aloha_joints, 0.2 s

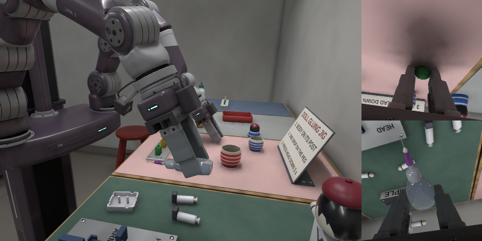R joints 2 34 1 77 9 40 -18, 637 -192 147, 46 8 -89, -17 98 0, 38. L joints 7 21 18 114 -2 -9 2, 525 246 19, 58 7 -81, -12 99 0, 23. Torso joints 556. Base. Camera 778 -509 324, -45 84 -30, 88 47 1
[0.125, 0.364, 0.320, 1.986, -0.029, -0.149, 0.031, 0.25, 0.043, 0.598, 0.021, 1.347, 0.150, 0.705, -0.312, 0.40, 0.556, 0.000, 0.000, 0.000]

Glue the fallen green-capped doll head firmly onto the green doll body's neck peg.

[0.124, 0.364, 0.319, 1.985, -0.025, -0.147, 0.028, 0.21, 0.043, 0.598, 0.021, 1.347, 0.150, 0.705, -0.311, 0.39, 0.556, 0.000, 0.000, 0.000]
